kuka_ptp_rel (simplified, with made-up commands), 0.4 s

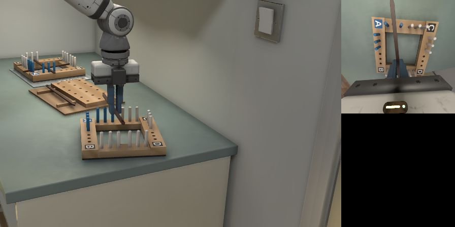R joints 1 26 100 0 54 -78, 592 -6 898, 1 0 -100, 98 -22 1, 7. Torso joints 396. Base. Camera 107 -962 1303, 53 77 -36, 83 -55 5

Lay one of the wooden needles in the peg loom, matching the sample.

PTP_REL {A1 1.33, A2 1.29, A3 0.37, A4 0.18, A5 -1.57, A6 -0.84}
GRIP(0.3)
